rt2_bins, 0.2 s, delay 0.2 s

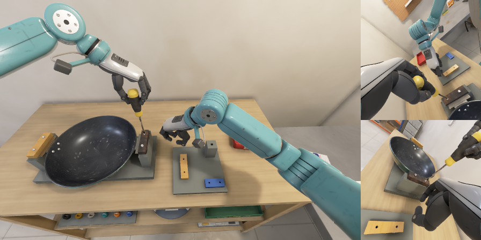R 457 0 142, 0 0 -100, 49 87 0, 6, tips 17 32 106, 18 63 108, 6 43 75. L 511 115 296, 0 0 -100, -7 100 0, 23, tips 15 -26 124, 24 -64 126, 6 -63 126. Base. Head -3 46. Camera 145 -4 575, 70 -4 -72, -5 -100 0

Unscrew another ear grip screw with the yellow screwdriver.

0 128 128 128 128 128 128 239 128 128 128 128 128 128 128 128 128 129 128 128 127 128 199 235 128 128 128 128 128 128 128 128 128 128 128 128 128 128
